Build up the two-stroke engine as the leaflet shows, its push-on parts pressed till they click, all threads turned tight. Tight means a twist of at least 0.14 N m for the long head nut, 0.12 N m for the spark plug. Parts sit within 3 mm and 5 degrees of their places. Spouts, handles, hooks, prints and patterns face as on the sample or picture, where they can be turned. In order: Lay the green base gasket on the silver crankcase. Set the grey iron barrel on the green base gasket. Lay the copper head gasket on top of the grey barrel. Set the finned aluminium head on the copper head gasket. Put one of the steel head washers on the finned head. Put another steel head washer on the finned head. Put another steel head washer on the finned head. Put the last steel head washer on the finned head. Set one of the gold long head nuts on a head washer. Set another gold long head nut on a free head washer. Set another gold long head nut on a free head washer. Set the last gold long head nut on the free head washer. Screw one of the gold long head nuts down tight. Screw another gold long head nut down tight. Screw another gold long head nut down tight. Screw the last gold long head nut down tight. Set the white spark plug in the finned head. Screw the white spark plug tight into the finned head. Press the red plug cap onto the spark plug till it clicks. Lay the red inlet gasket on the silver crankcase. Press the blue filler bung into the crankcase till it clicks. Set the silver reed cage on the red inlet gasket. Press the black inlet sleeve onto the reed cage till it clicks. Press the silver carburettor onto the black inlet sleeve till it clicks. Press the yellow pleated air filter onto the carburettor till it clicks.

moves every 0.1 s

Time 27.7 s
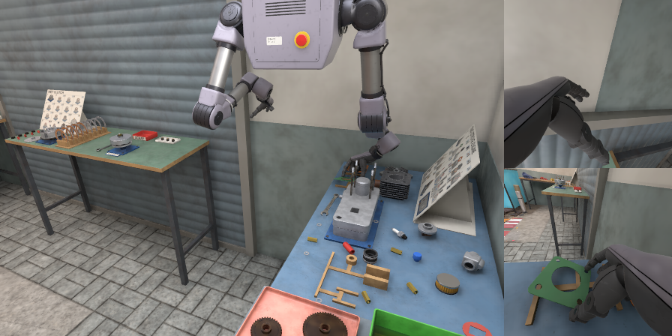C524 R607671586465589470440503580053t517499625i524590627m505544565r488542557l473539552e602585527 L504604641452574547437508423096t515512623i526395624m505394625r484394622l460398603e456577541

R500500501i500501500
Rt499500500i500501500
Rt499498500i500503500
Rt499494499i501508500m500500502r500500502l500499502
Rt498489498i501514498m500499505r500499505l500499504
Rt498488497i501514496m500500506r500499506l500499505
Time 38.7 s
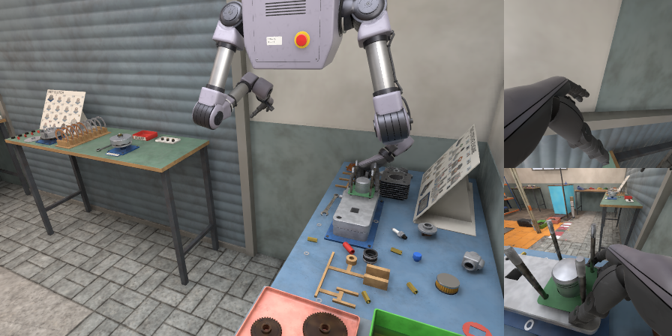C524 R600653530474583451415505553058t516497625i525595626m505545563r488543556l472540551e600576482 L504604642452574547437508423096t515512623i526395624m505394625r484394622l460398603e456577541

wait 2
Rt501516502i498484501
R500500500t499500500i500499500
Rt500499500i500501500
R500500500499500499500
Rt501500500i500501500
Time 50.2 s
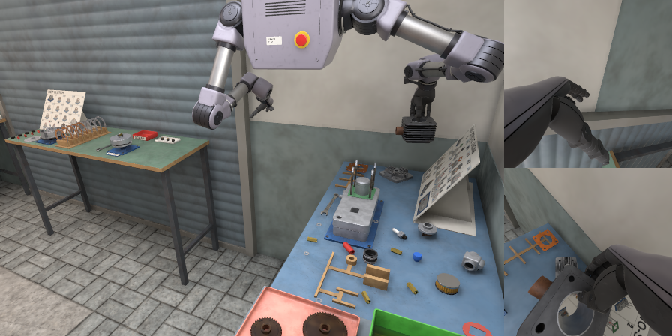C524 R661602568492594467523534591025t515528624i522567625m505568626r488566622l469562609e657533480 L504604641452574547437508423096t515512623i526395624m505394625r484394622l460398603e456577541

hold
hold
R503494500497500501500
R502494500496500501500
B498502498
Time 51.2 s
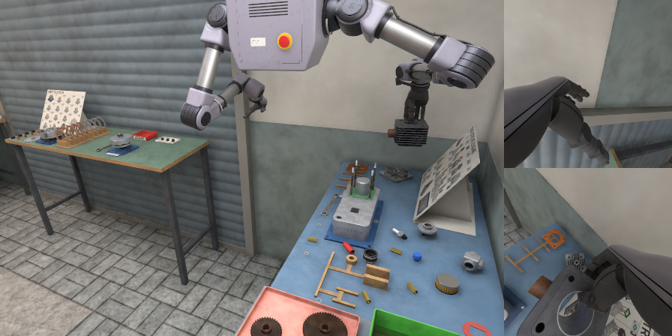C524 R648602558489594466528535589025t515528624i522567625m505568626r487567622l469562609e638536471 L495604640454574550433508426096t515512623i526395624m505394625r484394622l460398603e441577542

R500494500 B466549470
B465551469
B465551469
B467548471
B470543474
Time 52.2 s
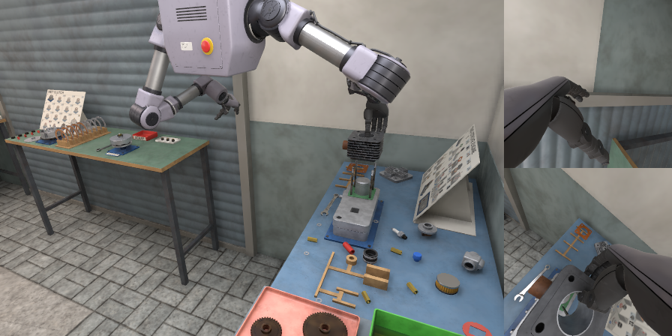C524 R601602532484593469543536583025t515528624i522567625m505568626r488566622l469562609e577536448 L464604639463574557421508439096t515512623i526395624m505394625r484394622l460398603e395577552

hold
hold
hold
hold
hold
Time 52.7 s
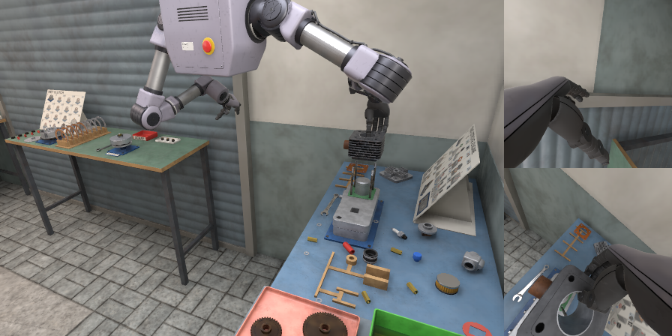C524 R602602532484593468543535583025t515528624i522567625m505568626r488566622l469562609e578536448 L465604639463574557421508439096t515512623i526395624m505394625r484394622l460398603e396577552

hold
R501501502
R501508503
R499510503498499501500
R500507501
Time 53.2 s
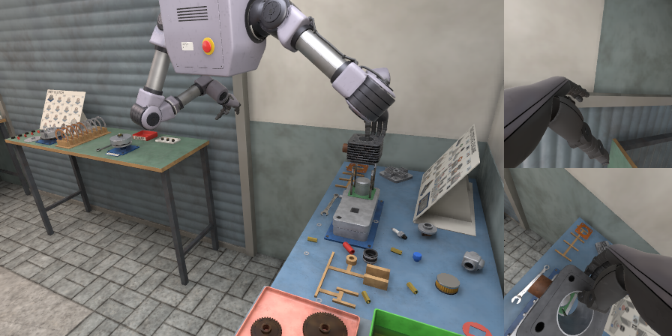C524 R601606533484594468543535583025t515528624i522568625m505568626r488566622l469562609e570549451 L465604639463574557421508439096t515512623i526395624m505394625r484394622l460398603e396577552

R502501500
hold
hold
hold
hold
hold
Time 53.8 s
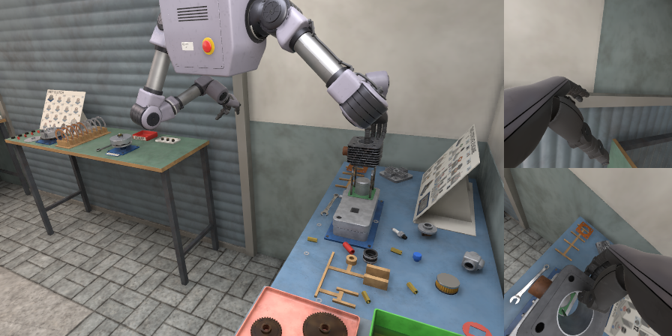C524 R601608533484594468542535583025t515528624i522567625m505568626r488566622l469562609e568552452 L465604639463574557421508439096t515512623i526395624m505394625r484394622l460398603e396577552

R503494499
hold
hold
hold
R501495500498500502500
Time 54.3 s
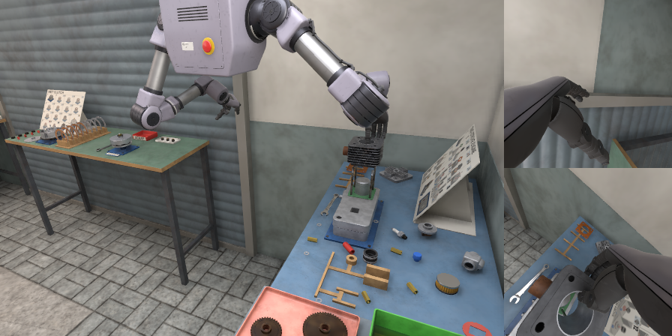C524 R602608533484594468542535583025t515528624i522568625m505568626r488566622l469562609e568552452 L465604639463574557421508439096t515512623i526395624m505394625r484394622l460398603e396577552

R502496500
R502497499499499502500
R502497499
R502497499499499502500
R501498500
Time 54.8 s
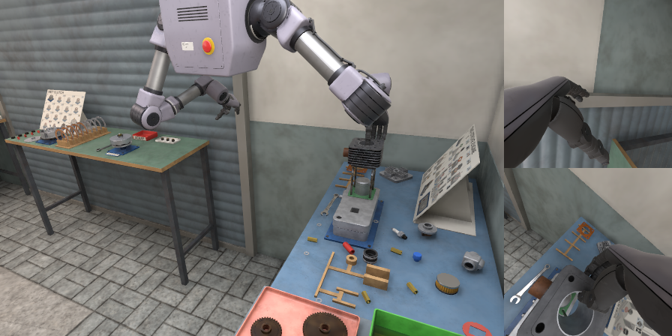C524 R602609532483594470541535585025t515528624i522567625m505568626r487566622l469562609e569550451 L465604639463574557421508439096t515512623i526395624m505394625r484394622l460398603e396577552

R501498500498500502500
R501499500
R502498501
R502499500
R502498500
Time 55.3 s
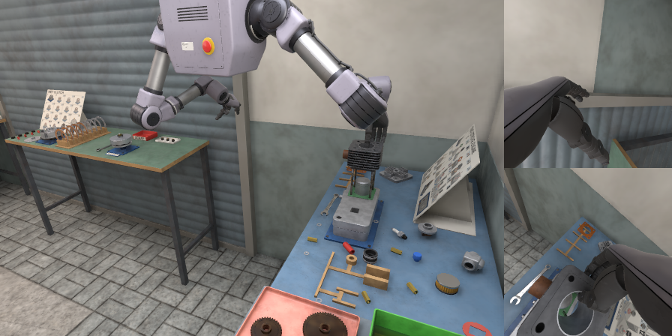C524 R602612532483594470541535585025t515528624i522567625m505568626r488566622l469562609e567553452 L465604639463574557421508439096t515512623i526395624m505394625r484394622l460398603e396577552

R502497500
hold
hold
hold
R501502500
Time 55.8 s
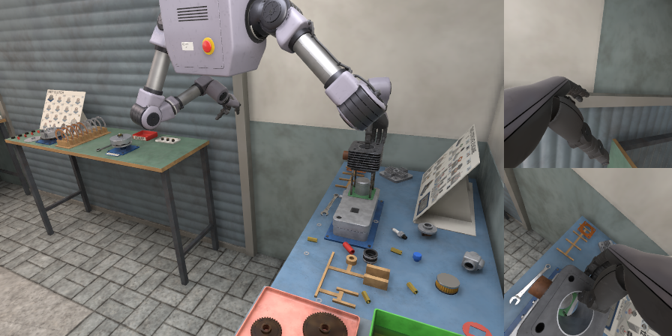C524 R602613532483594470540535585025t515528624i522567625m505568626r488566622l469562609e566554452 L465604639464574557421508439096t515512623i526395624m505394625r484394622l460398603e396577552

R501510501
R501515501
R502515501
R502516500
R501516500
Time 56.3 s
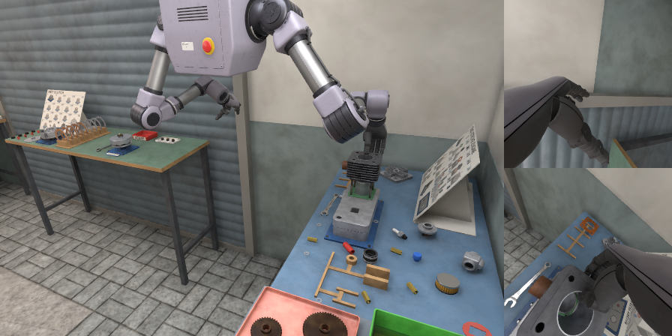C524 R602624532482594470541535585025t515528624i522567625m505568626r488566622l469562609e558564457 L465604639463574557421508439096t515512623i526395624m505394625r484394622l460398603e396577552

R501516501
R502516501
R502516501
R502515500
R501512501
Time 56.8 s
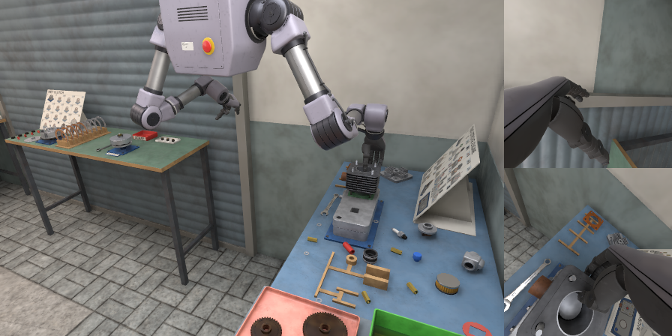C524 R602636532482594470540535585025t515528624i522567625m505568626r487566622l469562609e551571463 L465604639463574557421508439096t515512623i526395624m505394625r484394622l460398603e396577552

R502508501
R502502501
hold
hold
R502494500
R502496500
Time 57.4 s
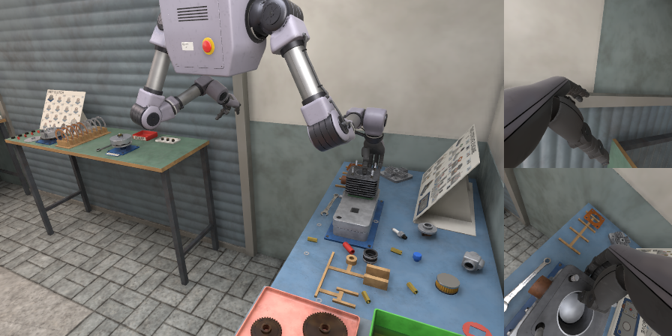C524 R602638532483594470541535585025t515528624i522567625m505568626r488566622l469562609e549573465 L465604639463574557421508439096t515512623i526395624m505394625r484394622l460398603e396577552

R502499500
R502500501
R502500501
R501502500
R501495500
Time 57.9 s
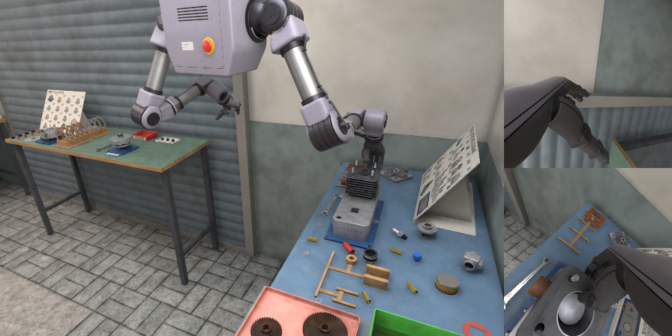C524 R602639532483594470540535585025t515528624i522567625m505568625r488566621l469562609e548573466 L465604639464574557421508439096t515512623i526395624m505394625r484394622l460398603e396577552

R501494500
hold
hold
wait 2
R501499500500500500500t503529489i499483495m500491497r500496499
Rt500503500i500498500m500499500r500499500
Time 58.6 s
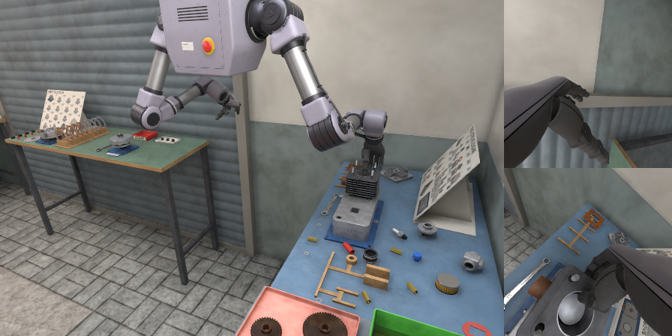C524 R602639532484594471541533585025t515528624i522567626m505568626r488566622l469562609e548573465 L465604639464574557421508439096t515512623i526395624m505394625r484394622l460398603e396577552

Rt500499500i500501500m500501500r500501500l500501500
R501499500m500501500r500501500
Rt500501499i500501500m500501500r500501500l500502500
Rt500500499i500501500m500501500r500502500l500502500
Rt500497500i500504500m500505500r500505500l499505500
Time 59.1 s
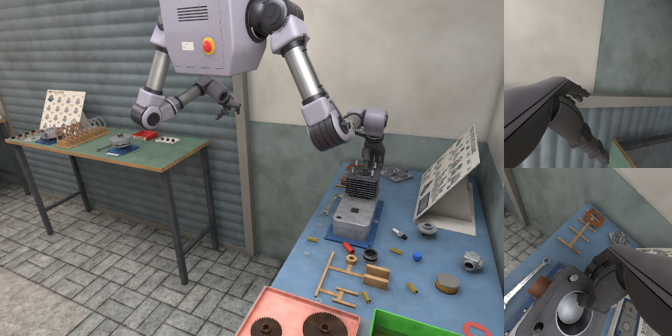C524 R602639532483594470541535585031t515524624i523570626m505570626r487568622l468564609e549573466 L465604639464574557421508439096t515512623i526395624m505394625r484394622l460398603e396577552

Rt500492500i501508499m500507499r499508500l498510500
R499500500t500489500i501510499m500509499r499510500l497512500
R498500500t500493501i501506500r499506500l498511500
Ri500501500m500502500
hold
Rt500501500i500499500
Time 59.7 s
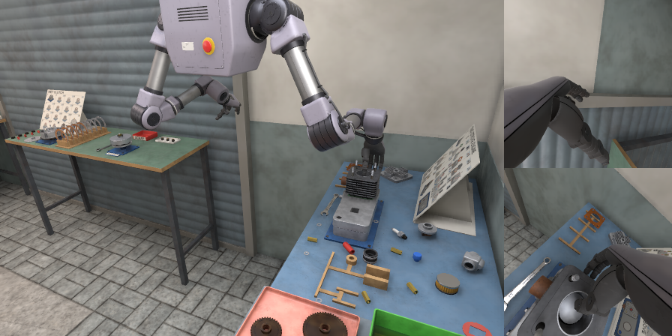C524 R602639532483594470541535585048t515515625i523578625m505578625r486578622l465579610e548573466 L465604639464574557421508439096t515512623i526395624m505394625r484394622l460398603e396577552

hold
R500496500
R500487500
R500480500
R500477500
R500482500
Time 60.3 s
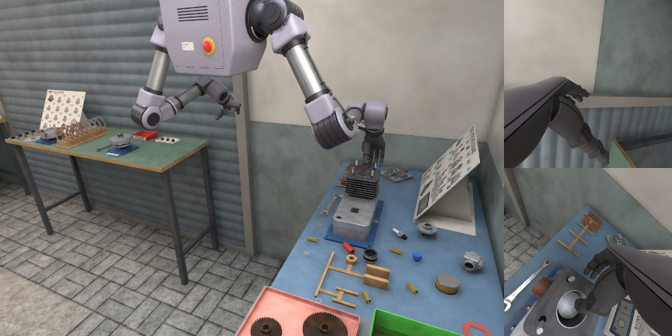C524 R602632532483594470541535585048t515515625i523578625m505578625r486578622l465579610e552570462 L465604639464574557421508439096t515512623i526395624m505394625r484394622l460398603e396577552

R500491500
hold
hold
hold
Rt500499500i500501500m500499500
Rt500494501i501508502m500490497r500494498l500498500
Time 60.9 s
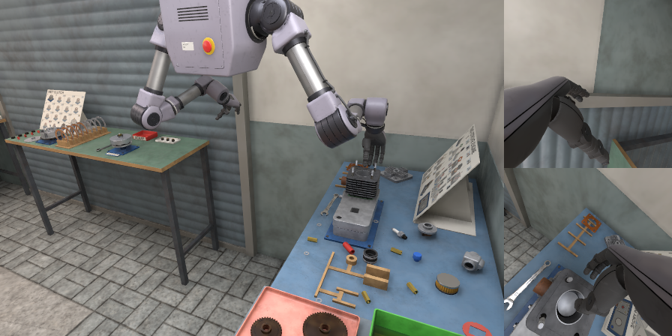C524 R602629532483594470541535585048t515515625i523579625m505578625r486578622l465579610e553569461 L465604639464574557421508439096t515512623i526395624m505394625r484394622l460398603e396577552

Rt500484501i502517502m500472479r502477488l503484497
Rt500477499i502522499m500467459r502466468l507464482
Rt500479497i502518497m500478460r502471454l507461460
Rm500493472r501485462l504477459
Rt500494499m500499490l501494472
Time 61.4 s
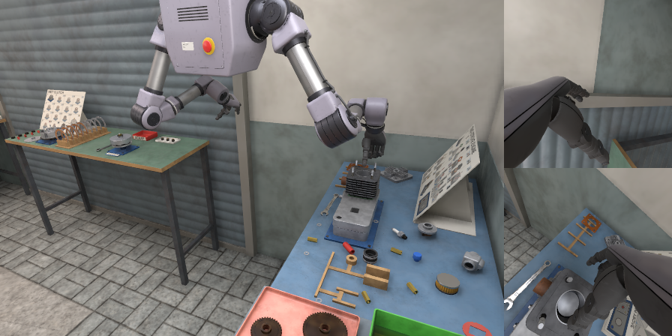C524 R602629532483594470541535585070t515489623i526605625m505544578r489540573l473536568e553569461 L465604639464574557421508439096t515512623i526395624m505394625r484394622l460398603e396577552

Ri500501500m500500494r500499493l499501488
Rr500500495l500501494
hold
hold
R500490500t500508501i499496501
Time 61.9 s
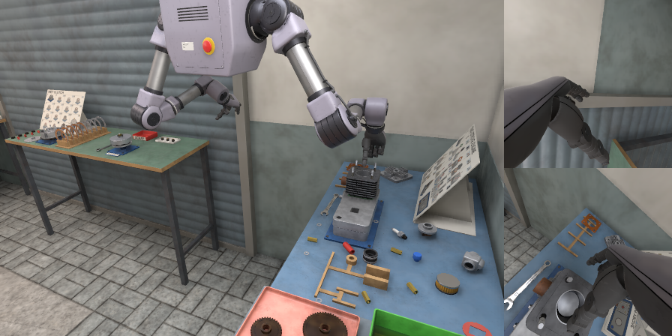C524 R601629532483594470541535585071t515488623i526605625m505544574r489540567l473538560e553569461 L465604639464574557421508439096t515512623i526395624m505394625r484394622l460398603e396577552

R500480500t500511501i499493501
R501474499t500513501i499491501
R500475500t500511497i499491500
R500484500t500511491i499490498
Rt500511487i499490493
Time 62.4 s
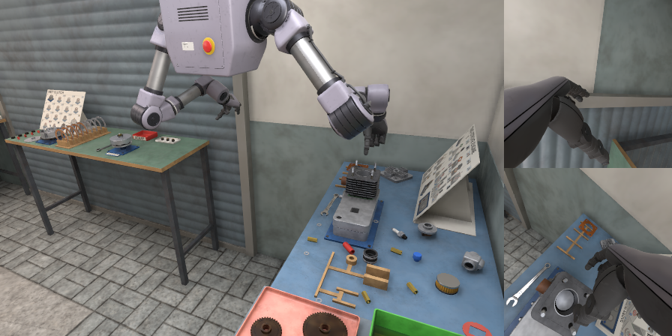C524 R602618532483594470541535585043t515508619i524589625m505544574r489540566l473538560e560561455 L465604639464574557421508439096t515512623i526395624m505394625r484394622l460398603e396577552

Rt500511487i499490489
Rt500510492i499490486
Rt500510496i499491490 B501501500
Rt500503499i499491495 B507505500
Rt500503500i499496499 B518513500
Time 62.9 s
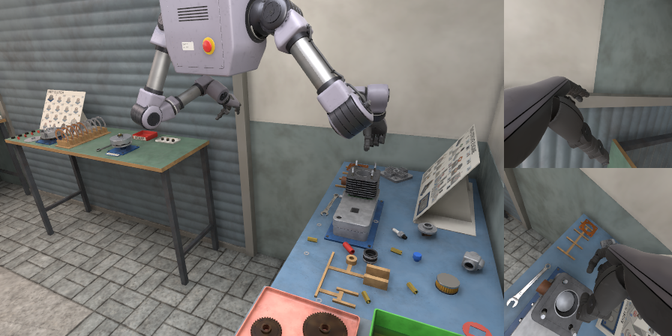C524 R601618534483594470541535584023t515521608i523573610m505544574r489540566l473538560e561560457 L465604640464574557421508439096t515512623i526395624m505394625r484394622l460398603e396577553

Rt500502500i499496500 B530522501
Rt501503499i500497499r500500499 B540529501
Rt501513496i499488495m500500497r500500497l500500498 B545533501
Rt500499500i500499500m500499500r500501500l500500499 B545533501
Rt500504499i499495499m500500499r500501500 B541530501
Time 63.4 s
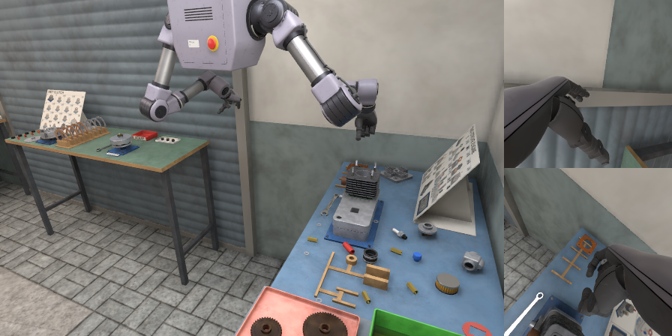C524 R602618563483594470540535585012t516527607i523566608m505543573r489540565l473538559e561560482 L465604669463574557422508438096t515512623i526395624m505394625r484394622l460398603e396577578

Rt499494502i500505503m500500502r500500501l500500501 B532524501
Rt500497501 B520515500
Rm500500501 B508506500
hold
hold
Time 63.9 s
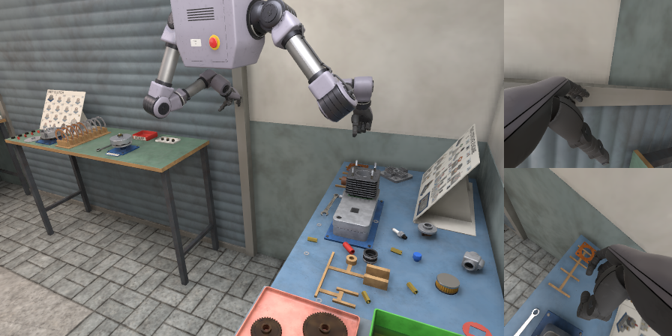C524 R602618572483594470540535585018t516524608i523569610m505543574r489540566l473538559e561561495 L465604678463574557422508438096t515512623i526395624m505394625r484394622l460398603e396577591

hold
hold
hold
hold
R503511508502502498500
R506523516504504497500
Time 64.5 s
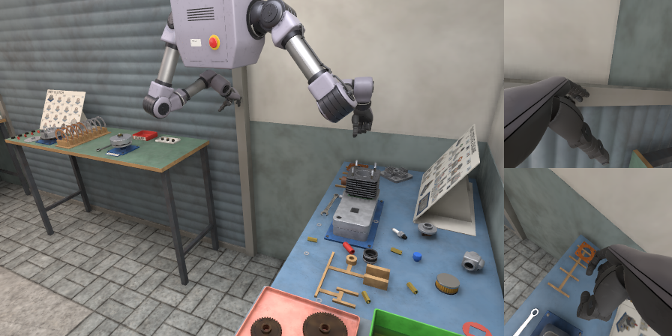C524 R603620573484594471541533585018t516524608i523569610m505543574r489540566l473538559e559563496 L465604677463574557422508438096t515512623i526395624m505394625r484394622l460398603e396577590

R507532523506505496500
R510535525507505494500
R510537526508505494500
R510540528508506494500
R511540528508506493500
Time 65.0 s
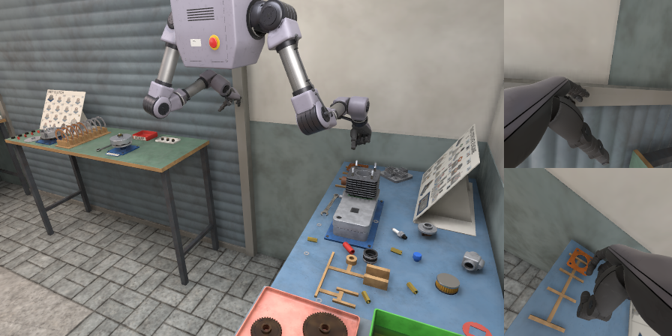C524 R608639587489598485552519583018t516524608i523569610m505543574r489540566l473538559e546579515 L465604678463574557422508438096t515512623i526395624m505394625r484394622l460398603e396577590

R510539528508506493500
R510538526507506494500
R509534524507505494500
R509531522506505494500
R507527518505504495500
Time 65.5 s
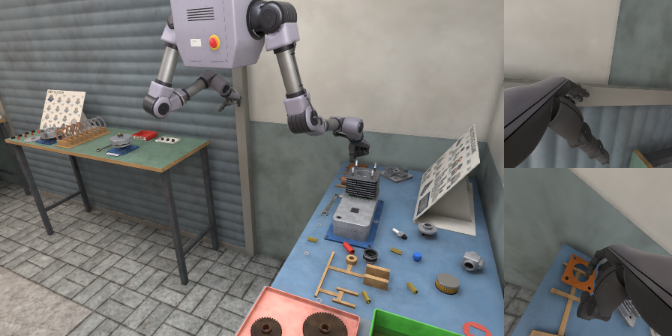C524 R613659601498600498561503579018t516524608i523569610m505543574r489540566l473538559e541584534 L465604678463574557422508438096t515512623i526395624m505394625r484394622l460398603e396577590

R505523513504503497500
R503520508503502498500
R501511504
hold
hold
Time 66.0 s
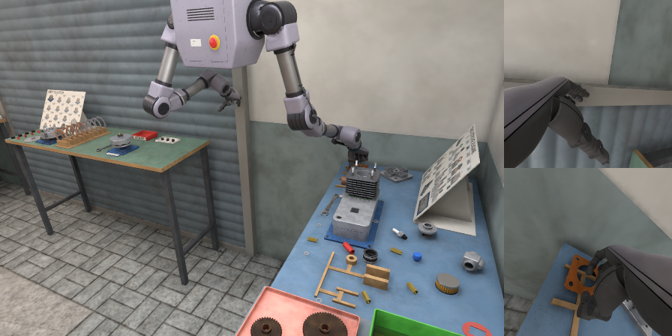C524 R614667606501600502563497577018t516524608i523569610m505543574r489540566l473538559e542584541 L465604678463574557422508438096t515512623i526395624m505394625r484394622l460398603e396577590

hold
hold
R501508499
R501516499
R501516500
R500512500
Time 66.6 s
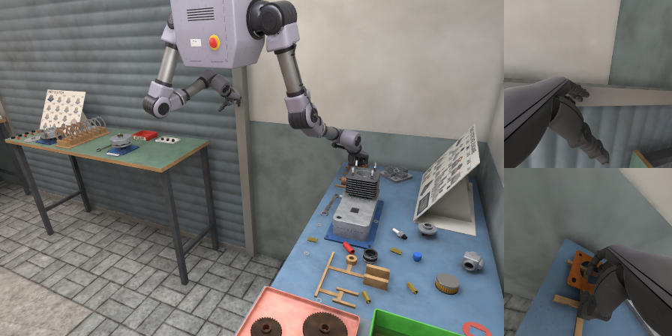C524 R615672605501600502563497577018t516524608i523569610m505543574r489540566l473538559e543583544 L465604678463574557422508438096t515512623i526395624m505394625r484394622l460398603e396577590

R500506500500501499500
hold
R499501499500500500500
hold
hold
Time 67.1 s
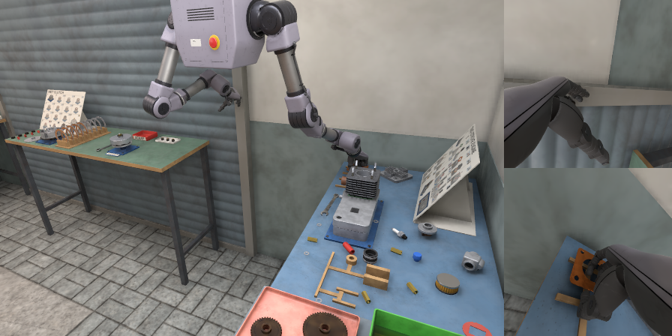C524 R615674605502600503564497577018t516524608i523569610m505543574r489540566l473538559e543583545 L465604678463574557422508438096t515512623i526395624m505394625r484394622l460398603e396577590

R500500500
hold
R500501500
hold
R500502500
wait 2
Rt500501501i500498500
Rt500505501i500495500
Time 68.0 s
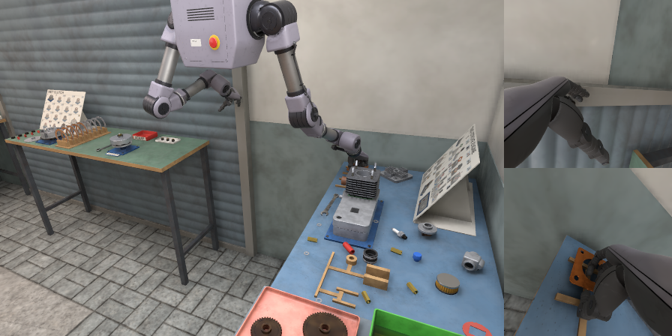C524 R615674605502600502564497577017t516524608i523568610m505543574r489540566l473538559e543583546 L465604678463574557422508438096t515512623i526395624m505394625r484394622l460398603e396577590

hold
R500500500i500495500
Ri500495500
Rt500501500i500495500
Rt500502500i500495500
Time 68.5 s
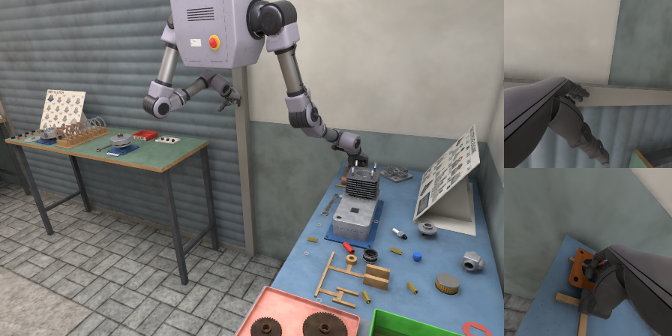C524 R615674605502600502564497577008t516529609i522560610m505543574r489540566l473538559e544583546 L465604678463574557422508438096t515512623i526395624m505394625r484394622l460398603e396577590

Rt500503500i500495500
Rt500504500i500495500
Rt500501498i500498498
R500501500t501507496i500494495m500500498r500500498l500500498
Rt501511494i499490493m500500497r500500497
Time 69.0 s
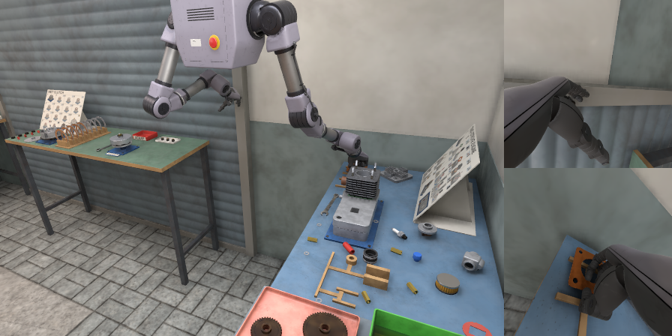C524 R615674605502600502564497577006t516530608i522558609m505543573r489540565l473538558e544583546 L465604678463574557422508438096t515512623i526395624m505394625r484394622l460398603e396577590

R500501500t501513494i499489493m500500497l500500497
Rt502513495i499488494m500500497r500500497
R500501500m500500497r500500497l500500498
Ri499488493m500500497l500500498
Ri499488493m500500497r500500497l500500498
R499502500
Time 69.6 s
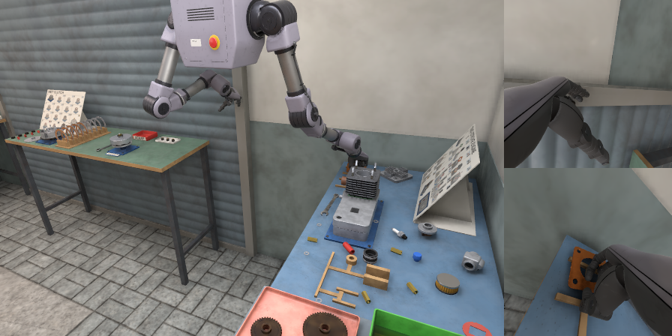C524 R615674605502600502564497577005t515530609i522557610m505543568r489540560l473538555e544583546 L465604678463574557422508438096t515512623i526395624m505394625r484394622l460398603e396577590

Rm500500497r500501497l500501498
hold
Rm500500497l500501498
R500499500m500501498r500501499l500501498
R499493499
R499486498
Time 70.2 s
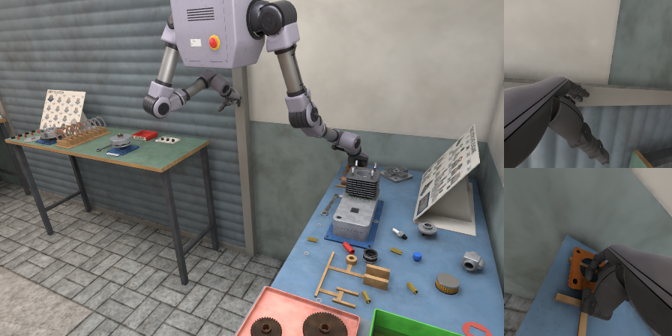C524 R615673605502600502564497577006t515531609i522558610m505544564r488542556l472539551e543583545 L465604678463574557422508438096t515512623i526395624m505394625r484394622l460398603e396577590

R497481491500505500500t503513494m500501499r500501499l500501499
R495479484500509500500
R492478478500513500500
R492475474501515500500
R491473471501517500500
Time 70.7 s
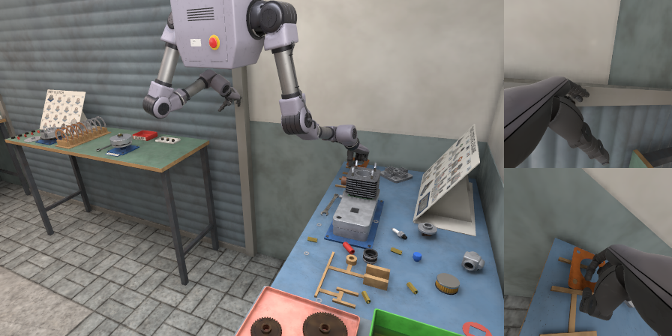C524 R612661596502600502577497564006t515531609i522558610m505545563r488543556l472540550e535585530 L465604678463574557422508438096t515512623i526395624m505394625r484394622l460398603e396577590

R490473469500518500500
R490473469500518500500
R490472469500518500500
R490473469500518500500
R490472469500519500500
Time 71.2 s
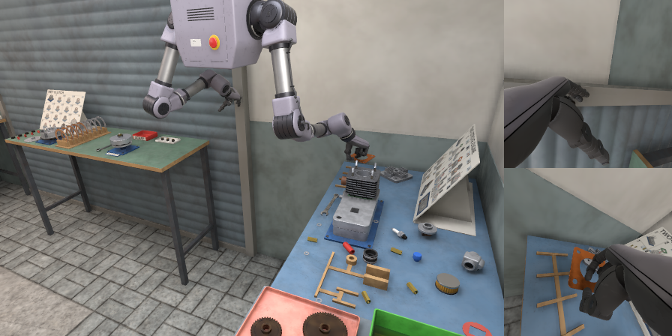C524 R606646579503600502594497535006t515531609i522558610m505545563r488543555l472540550e526581512 L465604678463574557422508438096t515512623i526395624m505394625r484394622l460398603e396577590

R490472470500518500500
R490472470500518500500
R490473469499518501500
R490474469499518501500
R490473469500518500500
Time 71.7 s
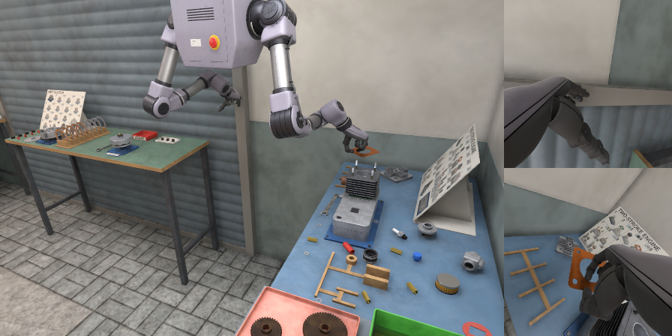C524 R601631562503600501600497501006t515531609i522558610m505545563r488543555l472540550e523574498 L465604678463574557422508438096t515512623i526395624m505394625r484394622l460398603e396577590

R490473469500518500500
R490476469499519501500
R490481469499518501500
R490488469500518500500
R490494469500518500500
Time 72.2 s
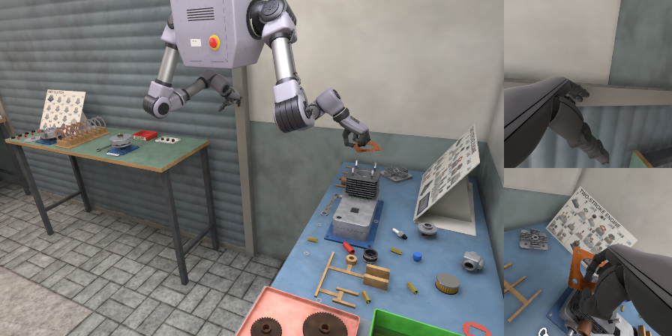C524 R595619545503600500594497467006t515531609i522558610m505545563r488543555l472540550e526564484 L465604678463574557422508438096t515512623i526395624m505394625r484394622l460398603e396577590

R491500472499517501500
R491503473499516501500
R492504475499514500500
R493505479500512500500
R495509485500509500500
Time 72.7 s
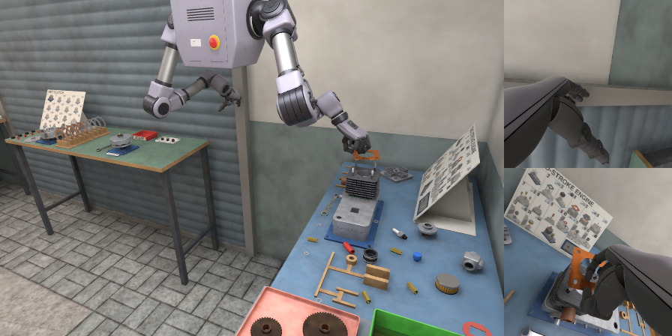C524 R591620531503600500581497441006t515531609i522558610m505545563r488543555l472540550e528556476 L465604678463574557422508438096t515512623i526395624m505394625r484394622l460398603e396577590

R497511490499505500500
R498508496499503501500
R500502499500501500500
hold
hold
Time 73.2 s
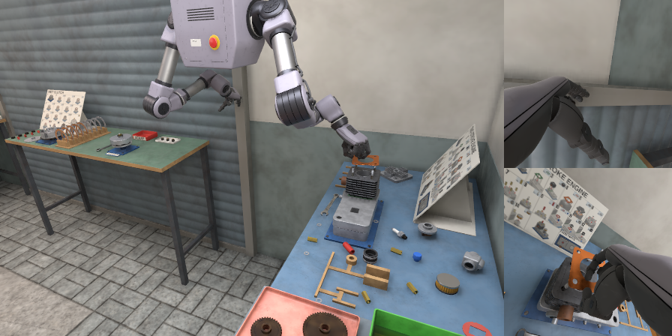C524 R590623528503600499578497437006t515531609i522558610m505545563r488543555l472540550e526557477 L465604678463574557422508438096t515512623i526395624m505394625r484394622l460398603e396577590

hold
R500501501500503501500
R500502501500506502500
R500502501501507502500
R501502501501507502500t504513494i499487492
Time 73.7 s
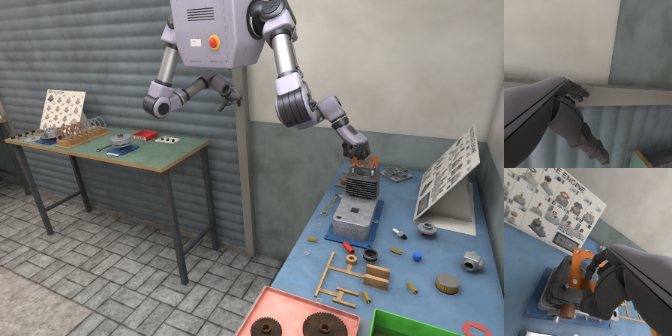C524 R590624528501600499574499433006t515531609i522558610m505545563r488543555l472540550e527558478 L465604678463574557422508438096t515512623i526395624m505394625r484394622l460398603e396577590

R501504500500506501500
R500505501500504501500
R499504501
hold
hold
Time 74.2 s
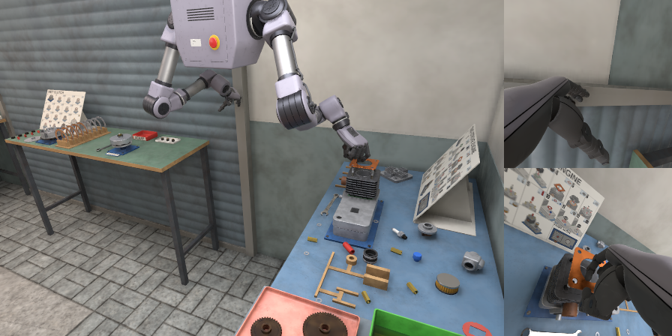C524 R590626529499600500569501428006t516530609i522557610m505545563r488543555l472540550e528561480 L465604678463574557422508438096t515512623i526395624m505394625r484394622l460398603e396577590

hold
R501500499
R501501499500497500500
R500503499
R500504499500498500500
R500504500
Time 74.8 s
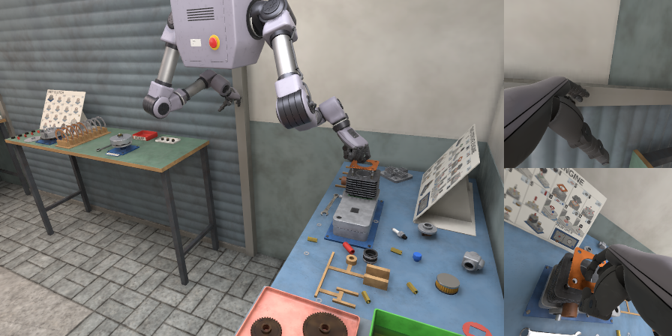C524 R590627528499600500571501430006t516530609i522557610m505545563r488543555l472540550e527560480 L465604678463574557422508438096t515512623i526395624m505394625r484394622l460398603e396577590

R500504500
R500504500
R500504500
hold
R500501500
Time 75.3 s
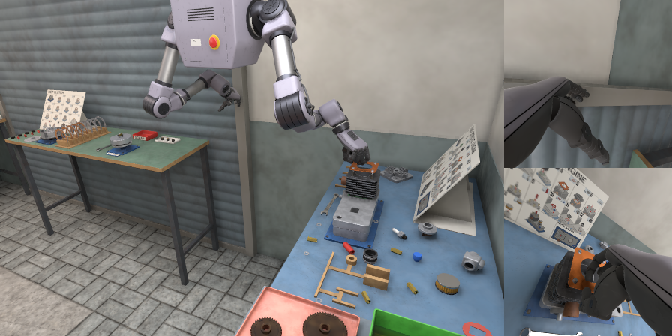C524 R590629528499600500571501430006t516530609i522557610m505545563r488543555l472540550e526561481 L465604678463574557422508438096t515512623i526395624m505394625r484394622l460398603e396577590

hold
hold
hold
R500501500
R500502500
R500504500
